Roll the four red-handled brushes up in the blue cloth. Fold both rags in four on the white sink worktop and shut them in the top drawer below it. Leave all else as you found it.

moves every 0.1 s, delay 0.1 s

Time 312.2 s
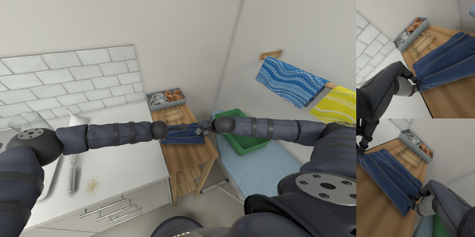C546 R534639352500600500470500595000t514540624i518553626m506544569r490541561l479540556e616573301 L480637347499600500520500402000t515461625i517448626m506455563r490457556l478458551e415567289 E480546

R502499494500503500500i498516500l500500502e501496500
R502499493500503500500m500500502r500500502l500500502
R502499494500504500500r500500501
R502500494500504500500l500500501
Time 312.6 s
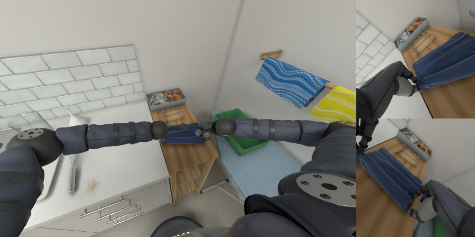C546 R535639350500600500475500597019t514523624i516571626m506544574r490540566l479540558e616572300 L480637347499600500520500402000t515461625i517448626m506455563r490457556l478458551e415567289 E480546

R502500494500503500500i499501500
R501500494499502500500
R501499496499502500500t500501501
hold
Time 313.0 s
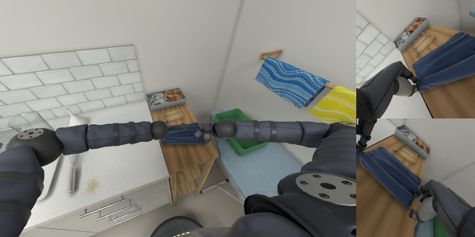C546 R536639348500600500479500598020t514522624i515572626m506544574r490540566l478540559e617572300 L480637347499600500520500402000t515461625i517448626m506455563r490457556l478458551e415567289 E480546

R500500499
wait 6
Rt501500500
hold
hold
R499500499
R498502499501501500500
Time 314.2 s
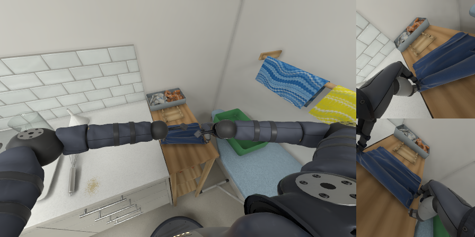C546 R536639347500600500480500598019t515523625i515572626m506544574r490540566l478540559e617572300 L480637347499600500520500402000t515461625i517448626m506455563r490457556l478458551e415567289 E480546

R497504498501502500500
R497505498500502500500
R497505498500502499500
R498505499
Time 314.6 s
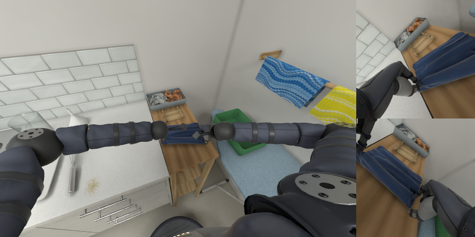C546 R535640347500600500482500598019t515523625i515572626m506544574r490540566l478540559e616573300 L480637347499600500520500402000t515461625i517448626m506455563r490457556l478458551e415567289 E480546

R498505499500501500500
R499505499
R500506500
R500506500i500499500
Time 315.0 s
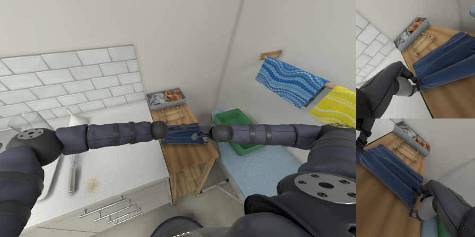C546 R534643346500600500483500599019t515523625i515572626m506544574r490540566l478540559e615575301 L480637347499600500520500402000t515461625i517448626m506455563r490457556l478458551e415567289 E480546

R500506500
R499505500
R499504500
Ri500499500
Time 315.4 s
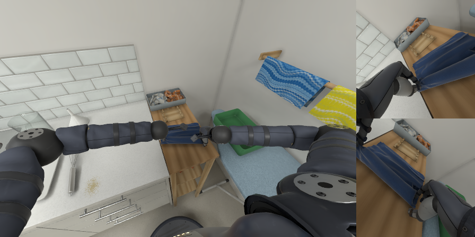C546 R534645346500600500483500599019t515523625i515571626m506544574r490540566l478540559e614576301 L480637347499600500520500402000t515461625i517448626m506455563r490457556l478458551e415567289 E480546

hold
hold
hold
R501501500
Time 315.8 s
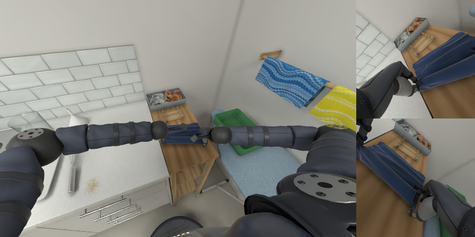C546 R534645346500600500483500599018t515523625i515570626m506544574r490540566l478540559e614577301 L480637347499600500520500402000t515461625i517448626m506455563r490457556l478458551e415567289 E480546

R500502500
R500503500
R500503500
R500503500
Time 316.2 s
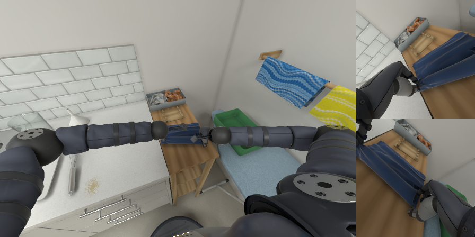C546 R534646347500600500483500599018t515523625i515570626m506544574r490540566l478540559e614577301 L480637347499600500520500402000t515461625i517448626m506455563r490457556l478458551e415567289 E480546

R500504499
Ri500500499
Rt500500499
R500503500
hold
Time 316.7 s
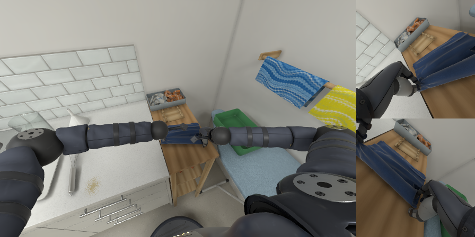C546 R534647347500600500483500599018t515524624i515570625m506544574r490540566l478540559e614577301 L480637347499600500520500402000t515461625i517448626m506455563r490457556l478458551e415567289 E480546

Rt500501500
Rt501508499i501493499m500500498r500501498l501500499
Rt502516497i502486497m500500497r500500497l501500497
Rt502521495i503482495m500500497r500500497
